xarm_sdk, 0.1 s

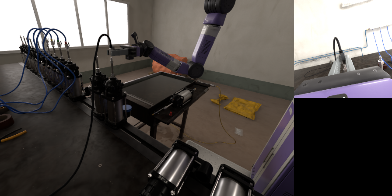R 592 536 419, 0 100 0, 100 0 0, 20. Camera 32 948 527, 56 -70 -45, -77 -64 4
arm.set_servo_cartesian([591.7, 536.5, 419.0, -172.8, -89.9, 82.9])
arm.set_gripper_position(152)

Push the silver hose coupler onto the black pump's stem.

arm.set_servo_cartesian([591.4, 537.8, 412.6, -113.0, -90.0, 23.1])
arm.set_gripper_position(1)
